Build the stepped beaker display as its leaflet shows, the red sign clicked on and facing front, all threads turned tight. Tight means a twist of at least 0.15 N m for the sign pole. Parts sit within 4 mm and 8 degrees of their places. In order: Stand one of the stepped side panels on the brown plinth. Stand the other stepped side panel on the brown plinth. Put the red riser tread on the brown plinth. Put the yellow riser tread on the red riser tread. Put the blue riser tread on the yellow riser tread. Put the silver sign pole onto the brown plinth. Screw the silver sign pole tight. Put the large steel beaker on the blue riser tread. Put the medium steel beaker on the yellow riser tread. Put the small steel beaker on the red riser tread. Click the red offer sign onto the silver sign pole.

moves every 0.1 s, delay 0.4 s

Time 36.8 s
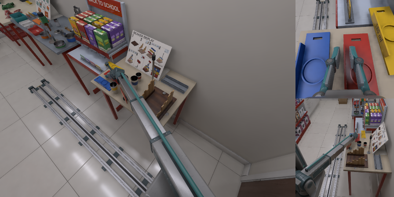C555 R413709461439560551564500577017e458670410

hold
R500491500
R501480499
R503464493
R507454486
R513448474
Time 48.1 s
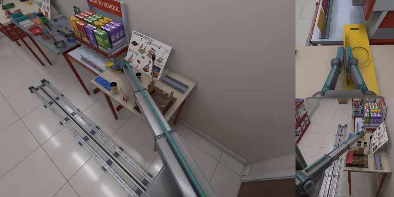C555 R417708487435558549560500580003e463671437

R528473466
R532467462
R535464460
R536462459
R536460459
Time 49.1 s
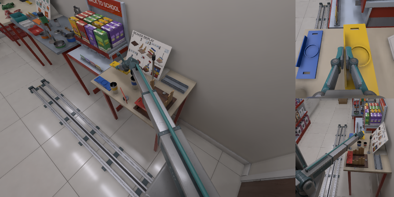C555 R440685460435558549560500580003e484651410

R535459460
R535460460
R536461459
R536462458
R537463458500501500500
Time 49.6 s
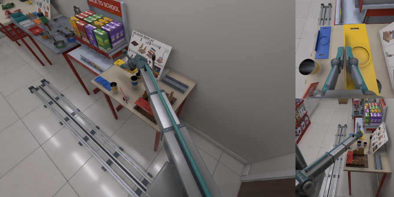C555 R456667442435558550561500579003e499635392

R537466457
R537468456
R539471455
R540474453
R540480452
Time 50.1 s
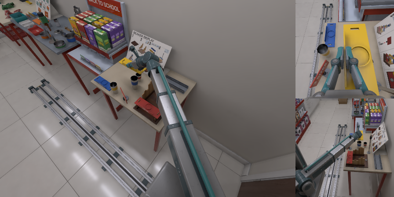C555 R472650424436558550561500579003e513620373

R541487450
R541498450
R540509451
R537524454
R532536459
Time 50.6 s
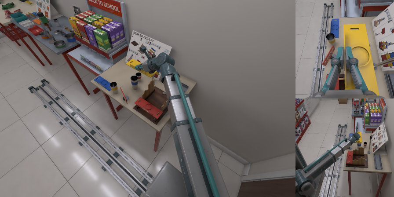C555 R489638403436558550562500579003e528610353

R526549467
R520556475
R513560484
R509558489
R505549494
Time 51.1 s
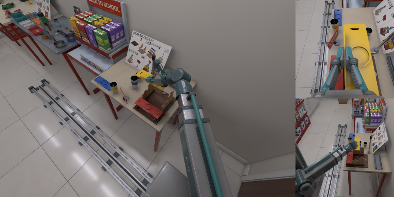C555 R506646383436557550562500579003e543615331

R502538497
R501522499
hold
R500502499
hold
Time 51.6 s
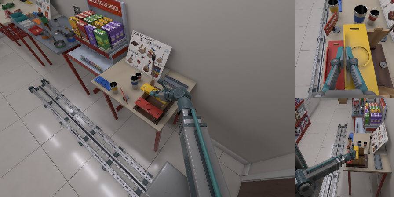C555 R511671377435557551562500579003e548635323

hold
R500505500500501500500
R499510501
R499513501
R500512501
R500512500
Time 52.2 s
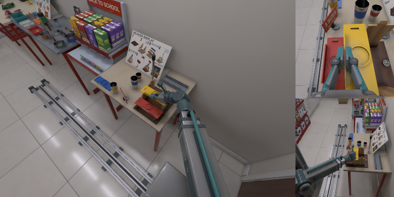C555 R511675377436558550562500579003e548639323

R500510500
R500507500
hold
hold
hold
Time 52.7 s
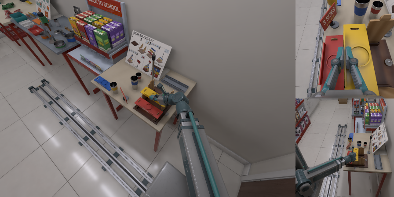C555 R511680377436558551562500578003e548643323

R500500500500500501514
hold
hold
hold
hold
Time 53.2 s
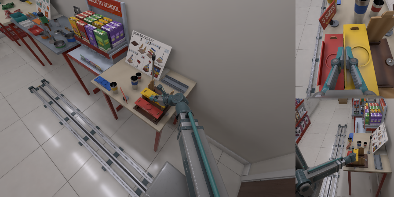C555 R511682377436558551562500578003e548645323

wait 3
R503492497
R507483494
R511475491
R510471492
R498466498
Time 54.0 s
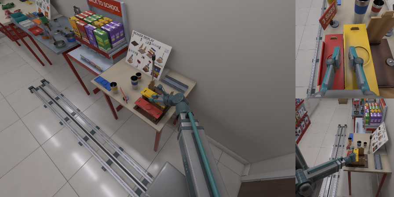C555 R511681377436557551562500578020e548645323

R483464506
R463470517500500499500
R451480526
R442489532
R440495533499500500500
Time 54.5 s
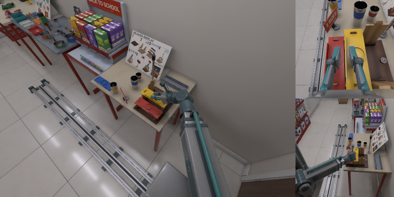C555 R513670375436557551562500578020e550637321

R440499533499500499500
R440503533
R440506533
R440508533499500499500
R440510533
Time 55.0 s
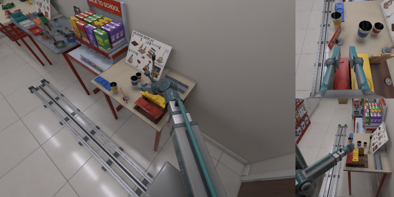C555 R490662386437559550562500578020e533629332

R441511533
R441514533499500499500
R442515533
R442518533
R443520532500500499500
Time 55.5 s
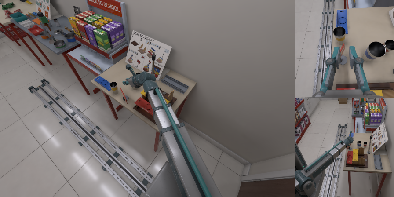C555 R464665401438561550562500578020e510630348

R443522531499499499500
R444523531499499499503
R445525531499500499500
R446528531
R447530530499500499500
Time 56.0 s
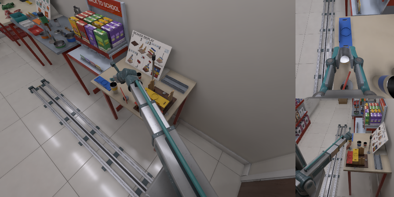C555 R438673416439562549562500578020e486636364

R448533530
R451535528
R455537526
R465533520
R476527514
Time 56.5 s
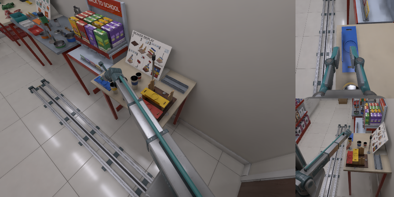C555 R414685429440564548562500579023e463645379

R487516508
R494507503
hold
hold
hold
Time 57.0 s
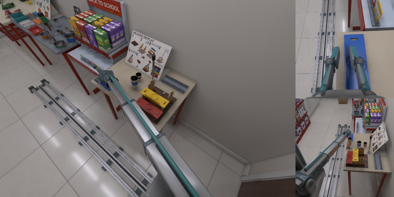C555 R398699439440564547562500579023e446658391

R499507502500500499500
R497513504
R494519505
R493519505
R494516505
R496512504
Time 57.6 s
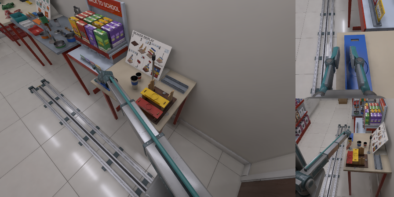C555 R397701440440564547562500579023e444660392

R498508503
R499504501
hold
R500500500500500500477
hold
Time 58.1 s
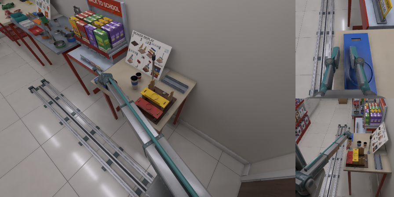C555 R394709442440565547562500579023e442667394

hold
hold
hold
hold
hold
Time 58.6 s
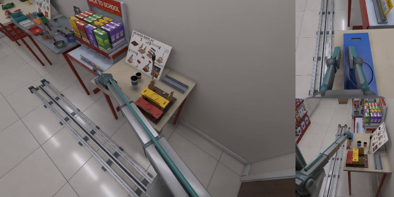C555 R394709442440565547562500579014e441668394

hold
R500491499
R500481500
R499464502
R499451504
R503441506
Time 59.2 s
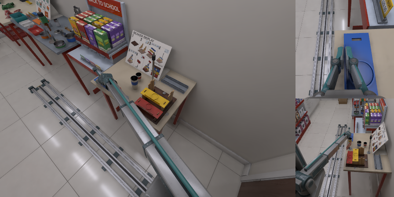C555 R394709442440565547562500579003e441668394

R512439506
R527445502
R541453495
R552462488
R557469484
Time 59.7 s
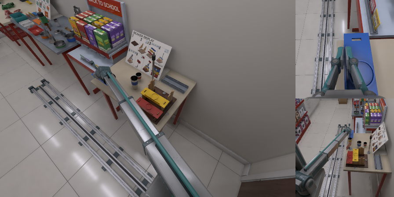C555 R395691443440565547562500579003e442654395

R558474481
R559477479
R560480478
R561481477
R561483477
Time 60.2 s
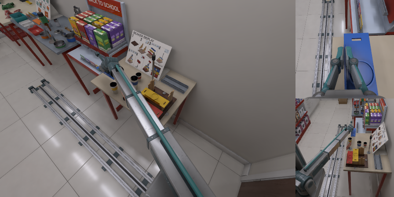C555 R414672440440564547562500579003e458636392

R560485476
R560486475
R561487474
R561488474
R561489474
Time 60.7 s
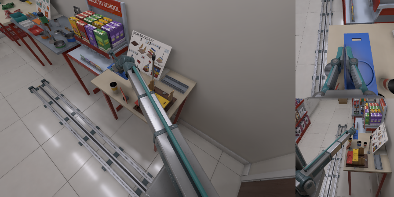C555 R441664430440564548562500579003e482628381

R561491474
R561492473
R561494473
R561495473
R561498473
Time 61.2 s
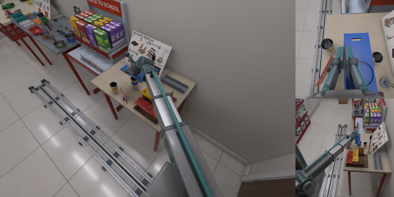C555 R468658418440564547562500579003e506623369

R560502472
R558508473
R553514476
R539519482
R525521489
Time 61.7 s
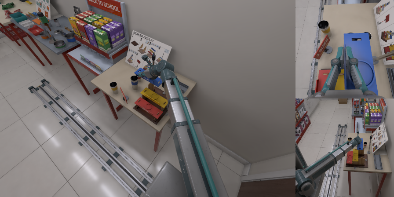C555 R495656406440564548562500579003e530621356

R511516495
R504509498
hold
hold
hold
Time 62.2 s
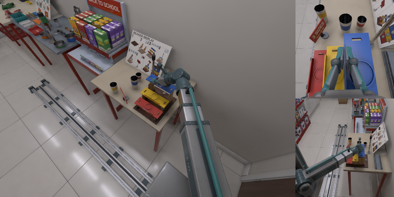C555 R513663398440564547562500579003e547626346

R500505500
R501510500
R501513500
R500513500
R500512500
R500510500
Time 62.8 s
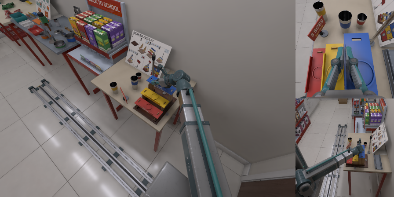C555 R514665398440564547562500579003e548628346

R500507500
hold
hold
hold
R500500500500500500514
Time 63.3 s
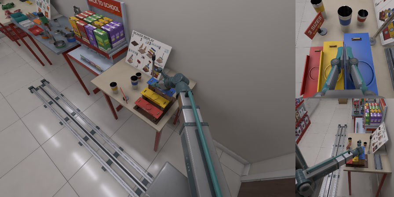C555 R514671398440564547562500579003e548633346

hold
hold
hold
hold
hold
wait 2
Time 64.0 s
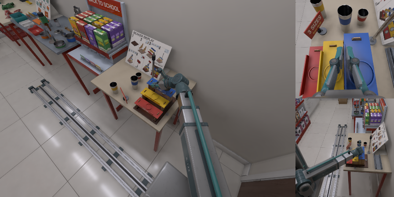C555 R514671398440564547562500579013e548633346

R503492497
R506483495
R510475492
R511470492499499500500
R511463496498498498500
R509457501496495494500
R507455509493493490500
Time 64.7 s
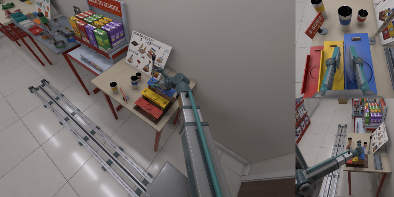C555 R514669397440564547562500579020e549631345

R504456516491490487504
R501459523490489485500
R499462527490489484512
R497465531490489484500
R497468534491489483511
